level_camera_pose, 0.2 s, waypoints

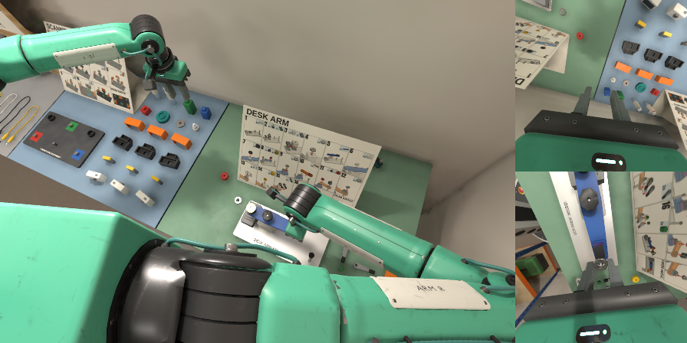R 33 816 203, 0 100 1, 45 -1 89, 25. L -310 647 572, 0 100 0, -95 0 30, 37. Base. Camera 968, -10 90 42, 99 11 0
R508704301500600501545499589025 L423662393500600500405500530037 B500500500

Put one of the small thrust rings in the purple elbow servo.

R508706301500600500546500589000 B500500501
